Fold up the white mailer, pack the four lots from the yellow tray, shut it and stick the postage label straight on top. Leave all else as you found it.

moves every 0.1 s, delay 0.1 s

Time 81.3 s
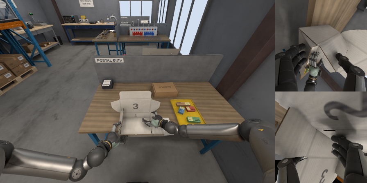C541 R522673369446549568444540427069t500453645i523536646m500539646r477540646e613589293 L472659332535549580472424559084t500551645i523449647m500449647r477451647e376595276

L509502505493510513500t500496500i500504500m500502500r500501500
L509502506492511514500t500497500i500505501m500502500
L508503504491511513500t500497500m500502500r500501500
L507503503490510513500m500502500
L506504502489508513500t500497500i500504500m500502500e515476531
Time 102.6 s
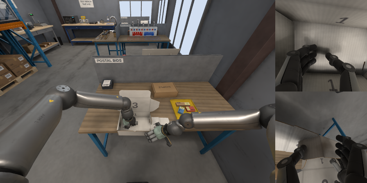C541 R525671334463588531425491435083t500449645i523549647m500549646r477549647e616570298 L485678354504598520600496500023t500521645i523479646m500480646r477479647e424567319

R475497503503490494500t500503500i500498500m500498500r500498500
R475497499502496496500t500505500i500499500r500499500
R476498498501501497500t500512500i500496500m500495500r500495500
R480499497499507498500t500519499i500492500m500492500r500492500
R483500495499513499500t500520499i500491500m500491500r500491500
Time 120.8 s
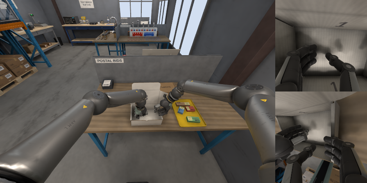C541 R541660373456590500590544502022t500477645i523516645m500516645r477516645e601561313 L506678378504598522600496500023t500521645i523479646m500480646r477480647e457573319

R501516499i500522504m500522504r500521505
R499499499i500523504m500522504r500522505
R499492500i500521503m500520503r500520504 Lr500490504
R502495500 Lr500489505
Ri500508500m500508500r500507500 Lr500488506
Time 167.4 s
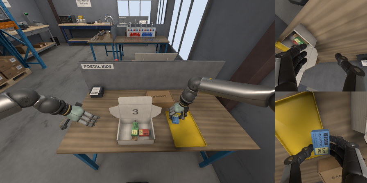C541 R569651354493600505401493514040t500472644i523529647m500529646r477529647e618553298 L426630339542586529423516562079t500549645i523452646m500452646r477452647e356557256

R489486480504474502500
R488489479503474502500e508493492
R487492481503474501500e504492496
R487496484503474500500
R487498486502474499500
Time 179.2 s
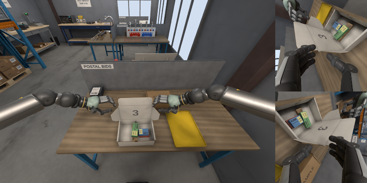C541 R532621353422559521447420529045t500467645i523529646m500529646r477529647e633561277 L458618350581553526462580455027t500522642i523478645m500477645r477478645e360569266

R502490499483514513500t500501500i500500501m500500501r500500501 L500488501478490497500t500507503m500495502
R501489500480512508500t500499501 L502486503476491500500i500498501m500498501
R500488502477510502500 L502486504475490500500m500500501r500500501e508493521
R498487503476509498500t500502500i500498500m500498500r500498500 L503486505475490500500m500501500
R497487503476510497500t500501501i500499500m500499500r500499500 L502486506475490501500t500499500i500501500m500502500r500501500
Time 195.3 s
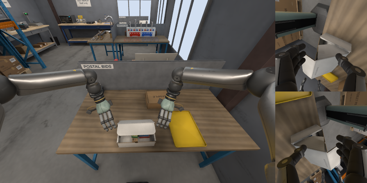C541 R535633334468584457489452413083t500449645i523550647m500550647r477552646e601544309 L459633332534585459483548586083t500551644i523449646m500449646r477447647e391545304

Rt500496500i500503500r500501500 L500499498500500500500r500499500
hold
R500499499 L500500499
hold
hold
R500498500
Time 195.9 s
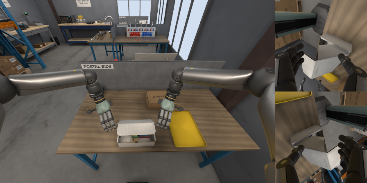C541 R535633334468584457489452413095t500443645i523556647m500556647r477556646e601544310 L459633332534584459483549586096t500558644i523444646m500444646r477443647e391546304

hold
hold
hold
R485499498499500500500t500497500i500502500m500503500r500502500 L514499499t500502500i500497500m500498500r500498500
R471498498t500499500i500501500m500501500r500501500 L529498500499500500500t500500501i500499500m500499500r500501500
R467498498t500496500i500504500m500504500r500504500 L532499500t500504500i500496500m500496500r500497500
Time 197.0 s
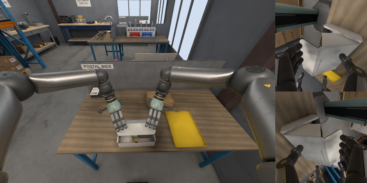C541 R518632335469583455489450414103t500439645i523560647m500560647r477560647e590546315 L475633332534583457483550585103t500561645i523440647m500440647r477440647e401548310

R497501497500500500500t500497500i500503500m500503500r500503500 L503501497500499500500t500503500i500497500m500497500r500497500
R499503496501500500500t500501500i500499500m500499500r500499500 L501503496501500500500t500499500i500501500m500501500r500501500
R501506495502500500500 L500505495502500500500t500499500
R501507494t500503500i500499500m500499500 L500507494t500497500r500501500
R501507494502501500500t500502500i500501500m500501500 L500507495502499501500r500499500
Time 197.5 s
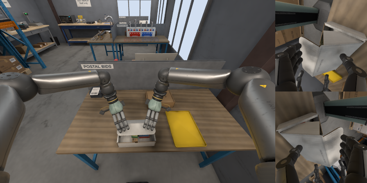C541 R516634334469584455489450414106t500438645i523561647m500561647r477561647e589547315 L477634331535584458483550585106t500563645i523439647m500439647r477439647e401549310

R501506496504501500500t500506501i500498500m500498500r500497500 L500507495504499500500t500494501i500503500m500503500r500502500
R501506496506500501500t500499500i500499500m500499500r500499500 L500507495506500500500i500503501m500503501
R501506495507499501500t500503500i500496500m500496500r500496500 L499506495507501500500t500495501r500503500
R501506495507499501500i500496500m500496500r500495500 L499506496508501499500t500495501i500503501m500502501
R501506496507499502500t500505500i500494500m500494500r500495500 L499507496508501499500r500502500
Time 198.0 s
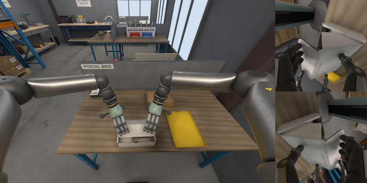C541 R517638332468587462490457410102t500440645i523560647m500560647r477559647e594549313 L477638329535587465482543589099t500558645i523440647m500442647r477441647e397551308

R501506497508499502500t500502500r500495500 L498507497507501499500
R501505498508499501500t500503500i500501500m500496500r500495500 L499506497507501499500i500504500
R502505499508499501500t500506500i500501500m500495500r500495500 L499506498507501500500t500499500m500502499r500501500
R501505499508499501500t500509500r500495500 L499505498507501501500t500499500r500501500
R501505499507498500500t500509500m500500499r500495500 L499505498508502501500t500498500i500503500r500502500
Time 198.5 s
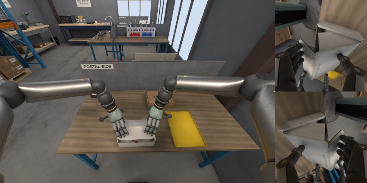C541 R517641331467591474492470405091t500445645i523558647m500553647r477552646e600551311 L477642329535591477485530594093t500555646i523442647m500444647r477443647e392553306

R501504499507498500500t500508500m500501500r500495500 L499505499508502500500t500498500i500504500m500502500r500503500
R501504499508498500500t500506500r500495500 L499505499507502500500t500498500
R502505499508498500500t500498500i500497500m500496500r500497500 L499504499507503501500t500498499i500504500m500502500
R502504499507498500500t500497500m500495500e503498498 L499503500508503501500t500497500i500504500m500502500r500502500
R502504500507497500500t500498500i500495500m500494500r500496500 L499503500508502501500m500502500r500502500
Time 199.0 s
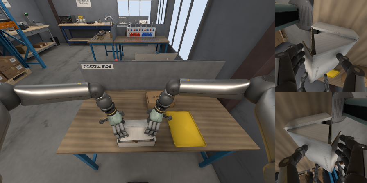C541 R518644332467593486496483401082t500454645i523558647m500553646r477548646e603551309 L476645329533593488488517598088t500552646i523444647m500446647r477445647e390553304

R501504501507497500500t500501500m500495501r500495501 L499503500507502501500t500498500i500504500m500502500r500503500
R502504500507498499500i500496501m500495501 L499503500506503500500t500498500m500502500
R502503501505498499500t500502500r500495501 L499502501504503500500t500498499i500504500m500502500r500502500e500497500
R501502501504497499500t500502500i500497500m500496500r500496500 L499502500503503501500t500497500m500503500r500502500
R500502501503496499500i500498500 L499502501503503501500i500504501r500502500
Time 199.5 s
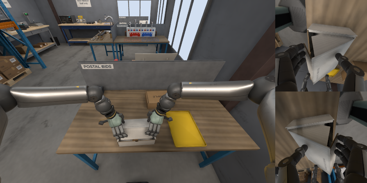C541 R519646332468595495500494400078t500453645i523553647m500548647r477545647e605551308 L475647329532595497492506600083t500550645i523446646m500449647r477448647e388553303

R501502501503496499500t500502500i500498500 L499502501503504501500t500498500i500504501m500503500r500502500
R501501502503497499500t500503500i500498500m500497500r500496500 L499501501503504501500t500498500i500505501r500502500
R501501501503497500500m500496500 L499501501503503501500t500498500m500502500r500502500
R501502501503497500500i500497500r500496500 L499501501502503501500t500498500m500502500r500502500
R501502502503497499500t500502500m500496500r500496500 L499501501502503501500t500498500i500504500r500502500
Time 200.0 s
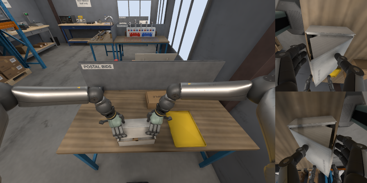C541 R519647333470595497506499400074t500455645i523551647m500546647r477543647e604551309 L475648330530595500498501600078t500547645i523449647m500452647r477450647e389553304

Rt500503500i500496500m500495500r500495500 L500501501502502501500t500498500i500504500m500502500r500502500
Rt500504500i500496500m500495500r500495500 L500500500t500497500i500504500m500502500r500502500
Ri500496500m500495500r500495500 Lr500502500
Rm500495500 Lt500497500i500504500m500502500r500502500
Lt500497500m500503500r500502500
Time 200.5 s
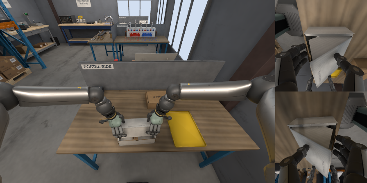C541 R519648334471596499509501400069t500457645i523548647m500544647r477540647e604551309 L475648331529596501501498600075t500546645i523451647m500453647r477453647e390553304

Rt500504499 Lt500496500i500504500
Lr500502500
Rm500497500 L500499500t500495500i500504500m500503500r500503500
Rt500504500i500497500m500495500r500494500
Rt500504500i500496500 Li500504500m500503500
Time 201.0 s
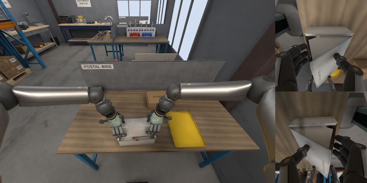C541 R519648334471596499509502400067t500458645i523547647m500543647r477539647e604551309 L475648331529596501501498600072t500545645i523453647m500455647r477455647e390553304

Rm500495500 Lt500495499i500505500m500504500r500502500
Rt500505500
Lt500494499r500502500
Rt500506500i500497500 Li500504500m500504500r500502500
Rm500496499r500495499 Lt500494500i500505500r500502500
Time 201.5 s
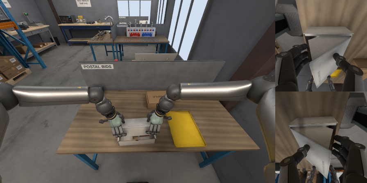C541 R519648334471596499509502400064t500459645i523544647m500540647r477537647e604551309 L475648331529596501501498600068t500543645i523455647m500457647r477458647e390553304

Lr500502500
Lt500494500
hold
Lr500501500
R501502496503500500500 L500502497503500500500
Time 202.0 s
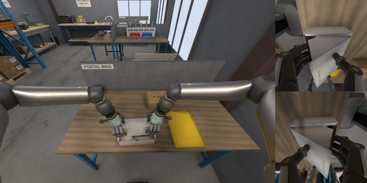C541 R519648334471596499509502400062t500459645i523542647m500539646r477536647e604551309 L475648331529596502501498600066t500542645i523457647m500458647r477460647e390552304

R501506494507500501500 L501506494507500500500
R501511492510500501500 L501510492510500501500t500494500i500504500m500503500r500501500
R501513492511500501500 L501512492511500501500
R501513493511500501500 L501513493511500501500
R501511494510500501500 L500511493510499501500
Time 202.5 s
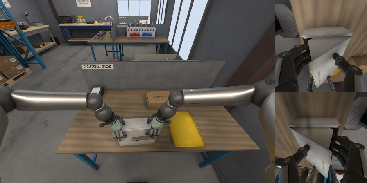C541 R519651332470595510509514401061t500460645i523542647m500538646r477536646e607554307 L475651330528595512501487599065t500542645i523457647m500459647r477460647e388555302

R500508495 L501508494505498500500
R500504496499501500500 L501504495499498499500
R501502496495502500500 L501502496495497498500
R501501496494502501500r500497500 L501502496494497498500
R501500496494501501500t500502500m500499500r500499500 L502501495494497499500
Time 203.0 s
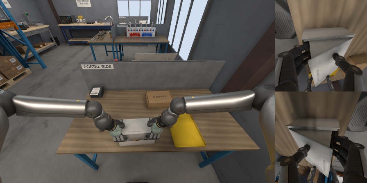C541 R519655330469593519508522403061t500460645i523541647m500538646r477536646e609557305 L475656327529593521498478598065t500542645i523458647m500459647r477461647e387559302

R501500496494501500500t500500499m500501500r500500499 L502501494494497499500
R501501496493502500500t500499500i500501500r500500499 L501501494493497498500t500497500i500501500m500501500
R500502495492502501500r500499500 L501503494492497498500t500499500i500500499m500500499
R501506493491501501500t500501500i500499500 L500508492491498498500t500496500i500502500m500502500r500502500
R501512490489500501500i500498500r500500501 L500513489488500498500t500488498i500505499m500506499r500506499
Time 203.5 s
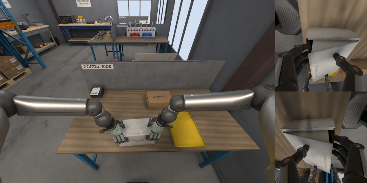C541 R520656328468594508505510401065t500457645i523542647m500539646r477538646e608557306 L476656325531594513492489599068t500544645i523457647m500459647r477460647e387559302

R500511492490500501500t500503500m500499500r500501500e493502505 L500512491490500498500t500480497i500509499m500509499r500509499
R500506495494500500500t500501500i500498500m500500501r500503500e494501504 L500507494494500499500t500478496i500510499m500510499r500510499e504502503
R500501498t500501500 Lt500503501i500499501m500497501r500496501
L500500499499500500500t500512502i500496501m500494501r500493501
hold
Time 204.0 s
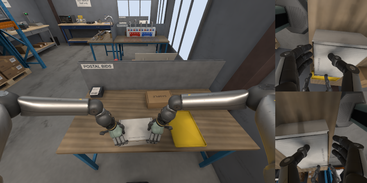C541 R520660325467594496505497400063t500459645i523540647m500539647r477538647e607558307 L476660321533595501492502600042t500528643i523466646m500468646r477469646e388561302

Lt500513501
Lt500510501
L500500500t500509500
hold
hold
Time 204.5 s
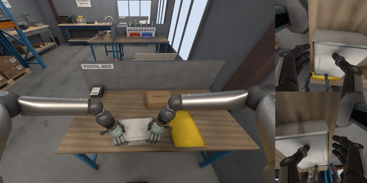C541 R520660325467594496505497400063t500459645i523540647m500539647r477539647e606559307 L476660322533594500492502600062t500541645i523461647m500461647r477461647e388561302

Lt500503500
hold
Lt500500501
R500500499 L500500500
L500501500t500499501
R501500500 L500501500t500498500
Lt500498500
hold
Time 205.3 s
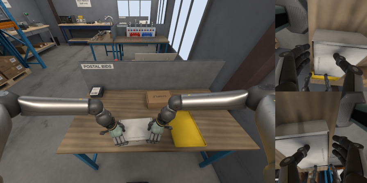C541 R520660325467594496505497400063t500459645i523540647m500539647r477539647e606559307 L476660322533594501491502600065t500543645i523461647m500461647r477461647e388561302

L500501499t500498500
R501492499t500501500r500499500 L498495499t500498500m500501500
R506475499t500505500i500498500m500498500r500498500 L495479499500500500500t500497500i500502500r500502500
R512462500t500510498i500495499m500495499r500495499 L491467501503500501500t500492499i500505499m500505499r500505499
R520464500t500502500i500498500m500498500r500498500 L484469507506499503500t500483497i500510499m500509499r500510499
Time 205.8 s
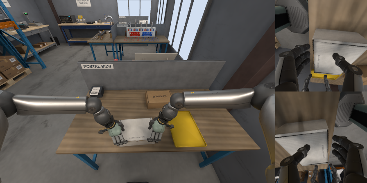C541 R522653325467594496505497400060t500461645i523539647m500539647r477538647e608556305 L474654322533595501491502600062t500541645i523462647m500462647r477462647e386559301

R528472500t500503500i500495500m500495500r500496500 L476476515508499504500t500499500i500502500m500502500r500501500
R536477502t500504500i500497500m500497500 L468480524509499504500t500499500i500501500m500501500r500501500
R534481503t500500501i500499500m500499500r500499500 L462482532510499504500t500498500i500502500m500502500r500502500e482486482
R518490501t500501500i500499500m500499500 L459484536510499504500t500500501i500501500m500501500r500501500e483489482
Ri500499500m500499500r500499500 L457486539509499504500t500496500i500504500m500504500r500504500e485492483
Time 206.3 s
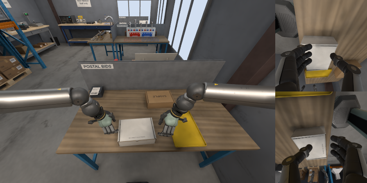C541 R537640326467594496505498400051t500466645i523534647m500534647r477534646e620548295 L458642335526595517490485598049t500534644i523468646m500467646r477467646e377550294

Re498496503 L456489541509499504500t500496500i500502500m500502500r500502500e488495485
L458493542511498504500t500499500i500501500m500500501r500500501e490499488
R500499499 L461495543513498505500t500497500i500503500m500502500r500502500e493501491
L464499543515498506500t500497500i500501500m500501500r500501500e495505494
L467500545518498507500t500490498i500505499m500506499r500506499e496507495
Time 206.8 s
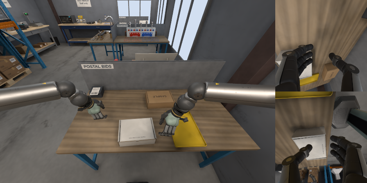C541 R538640326467594496505497400050t500466645i523534647m500533647r477534646e621547294 L436638358518591537489465593044t500531645i523471646m500469647r477469647e371547286

L468501547519497508500t500499500i500501500m500502500r500502500e499509499
L468502548519497508500t500497500i500502500m500502500r500502500e501510503
L470503550519497507500t500494499i500504500m500504500r500504500e503511506
L472504551519498507500t500502500i500501500m500502500r500501500
L474506550518498507500t500502500
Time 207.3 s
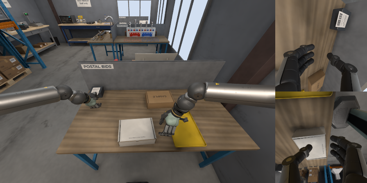C541 R537640326467594496505497400050t500466645i523534647m500533647r477534646e621547294 L419640386505576565492435576033t500524644i523474646m500473646r477474646e370553285

L477506550518498507500t500504501
L483505541515498505500
L491503523509499503500
L497501509
L500499501502500500500
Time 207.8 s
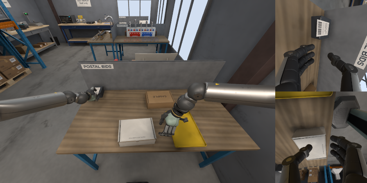C541 R537640326467594496505497400050t500466645i523534647m500533647r477534646e621547294 L409642406496558581497419558036t500528645i523474646m500474646r477473646e375560290

hold
hold
hold
hold
hold
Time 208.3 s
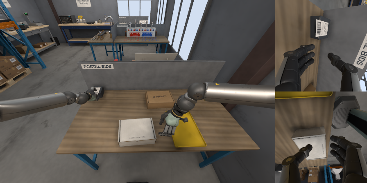C541 R537640326467594496505497400050t500466645i523534647m500533647r477534646e621547294 L409642407496557582497418557036t500528645i523474646m500474646r477473646e375561291

L501499499 B505506500
B513517500
B523529500
B528536501
B528535501
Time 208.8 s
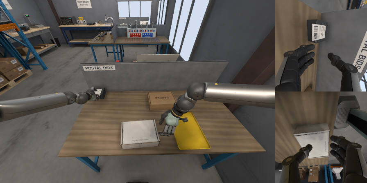C541 R536640327467594496505498400050t500466645i523534647m500533647r477534646e621547294 L408641408496557582497418557036t500528645i523474646m500474646r477473646e376561291

B522528500
B512514500
hold
hold
hold
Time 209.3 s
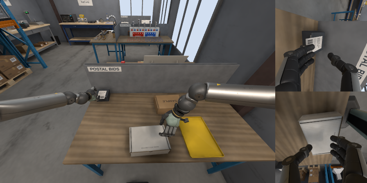C541 R539640325468594496505497400050t500466645i523534647m500533647r477534646e623547292 L410642406497557582497418557036t500528645i523474646m500474646r477473646e376561290

hold
hold
hold
hold
hold
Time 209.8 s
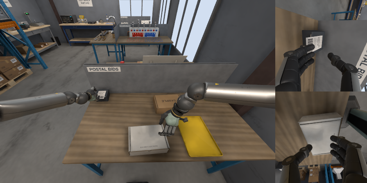C541 R538641326467594496505497400050t500466645i523534647m500533647r477534646e622547293 L409643407496558582497418558036t500528645i523474646m500474646r477473646e376561291

hold
L502515493509500501500
L502533488517500501500i500499500
L501542485521500501500t500497499i500501500m500501500r500501500e510550498
L501538488524500501500t500499500e521558501
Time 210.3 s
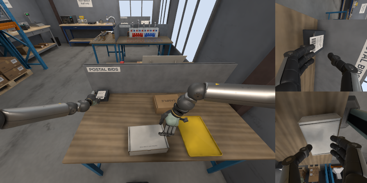C541 R537640326467594496505497400050t500466645i523534647m500533647r477534646e621547294 L409650405496544590498410544036t500528645i523473646m500474646r477473646e376567290

L501533490525500501500t500497500i500504500m500503500r500504500e531563503
L502523493524501501500t500498500i500501500m500501500r500501500e537564500
L502516495521501502500t500500501e539558497
L501507498517500501500t500497500i500502500m500503500r500503500
L502502502510500500500t500496500i500504500m500504500r500504500
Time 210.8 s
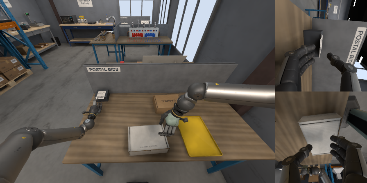C541 R537640326467594496505497400050t500466645i523534647m500533647r477534646e621547294 L410664402496506600500400506032t500526645i523475646m500476646r477475646e390597289

L501500506t500495500
L500498511t500495500i500504500m500504500r500504500
L500499513t500495500i500504500m500504500r500504500
L500499515t500496500r500504500
L499499515t500496500i500504500m500504500r500504500
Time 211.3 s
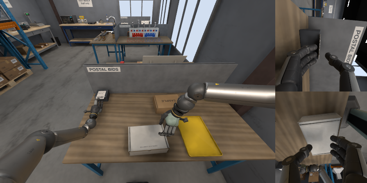C541 R537640326467594496505497400050t500466645i523534647m500533647r477534646e621547294 L410664407497500600500400500020t500520645i523481646m500482646r477481646e399605290

L500499514t500497500i500504500m500504500r500504500
L499498513t500496500m500504500r500504500
L499498508t500495500i500504500m500504500r500504500
Li500504500m500504500r500504500
Lt500495500m500504500r500504500
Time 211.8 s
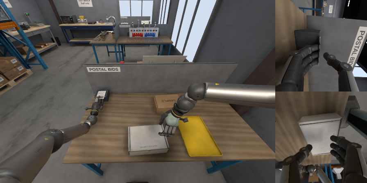C541 R537641326467594496505497400050t500466645i523534647m500533647r477534646e621547294 L409664414496500600500400500010t500514645i523486646m500487646r477486646e406607292

Lt500495500i500504500m500504500r500504500
Li500504500m500504500r500504500
Lt500495500i500504500m500504500r500504500
Lt500496500i500504500m500504500r500504500
Li500504500m500504500r500504500
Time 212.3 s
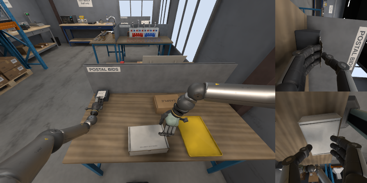C541 R537640326467594496505497400050t500466645i523534647m500533647r477534646e621547294 L409664414496500600500400500000t500509645i523491646m500492646r477492646e406607292

Lt500501500i500504500m500504500r500504500
Lt500497499i500499500m500501499r500500499
Lt500493497i500500499m500503498r500501499
Lt500490495i500501499m500504498r500502499
Lt500491496i500502499r500502499
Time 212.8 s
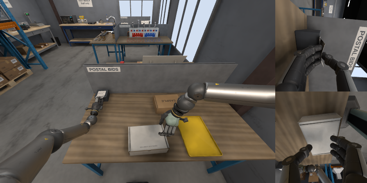C541 R537640326467594496505497400050t500466645i523534647m500533647r477534646e621547294 L409664414496500600500400500000t500507645i523494646m500492647r477495646e406607292

Li500502499m500506497
Lm500507497
L500497499
Lt500495498
hold
